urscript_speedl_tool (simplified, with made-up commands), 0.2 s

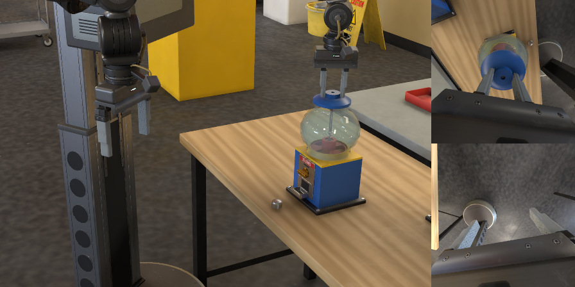R -176 522 1181, 0 100 0, -50 0 -86, 110. L 308 594 1644, 0 100 1, -100 0 8, 39. Camera 909, 0 41 91, 100 0 0

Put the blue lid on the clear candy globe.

right: speedl(in_tool([0.000, 0.000, 0.000, 0.00, 0.00, 0.00]), a=5)
right: rq_move(0)
left: speedl(in_tool([0.002, -0.002, 0.050, 0.00, 0.00, 0.00]), a=5)
left: rq_move(254)
